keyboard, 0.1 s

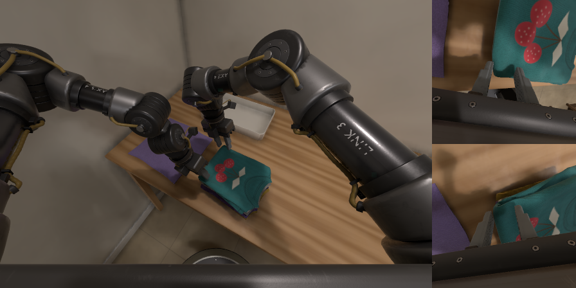R 32 541 417, 26 95 -14, 80 -30 -53, 36. L -50 541 293, 36 93 4, 78 -28 -55, 36. Base. Head 0 52. Camera 648, 0 79 61, 100 0 0

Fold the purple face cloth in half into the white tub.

R> r8 w1 j1 L> a1 r8 w1 i1 j1
